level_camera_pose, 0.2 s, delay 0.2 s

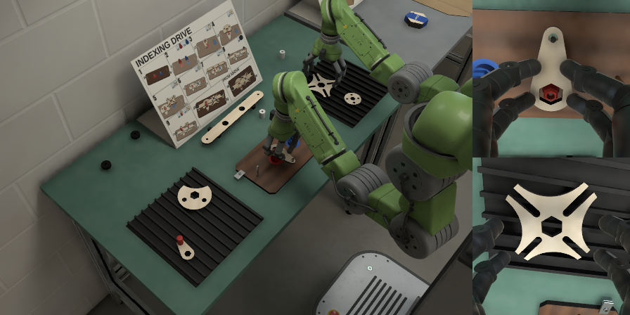R 289 1056 1214, 0 100 0, 85 0 -52, 87, tips 18 -51 147, 18 52 147, -18 51 147, -18 -51 147. L 129 1056 885, -2 100 2, -66 1 -75, 16, tips 19 15 146, 18 -17 146, -18 -23 147, -18 24 147. Base. Camera 1114, 0 78 63, 100 0 0
R572764553500600500585500448087t500500500i500500500m500500500r500500500 L532764471498600502434501425016t500500500i500500500m500500500r500500500 B500500500

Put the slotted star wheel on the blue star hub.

R572767553500600500585500448087m500501500 L532767471498600502434501425001t500487495i500520492m500522492r500478492
